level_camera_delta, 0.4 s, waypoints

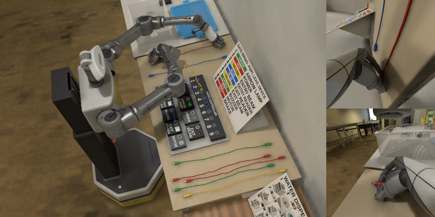R -285 1574 1425, -63 76 -12, -21 -3 98, 0, tips 18 39 122, 21 63 123, 7 48 74, -11 43 65. L 198 1572 1534, 71 69 13, -23 6 97, 1, tips 18 -38 122, 19 -63 123, 7 -47 74, -11 -43 66. Base. Camera 2399, -10 83 55, 99 13 0

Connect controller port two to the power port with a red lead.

R501500498t501510496i500489495m500500496r500501496 L500501500500500500499t502477490i504521488m500500495r500499496 B500500500
